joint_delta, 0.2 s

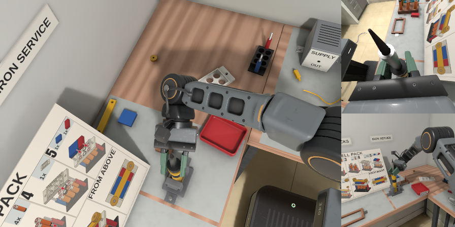R joints 15 47 71 -128 -98 -127, 574 12 174, -18 86 -47, 98 21 0, 34. Torso joints 521. Camera 480 141 828, 21 -36 -91, -94 -34 -8

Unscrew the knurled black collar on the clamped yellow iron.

R495516470488473497515
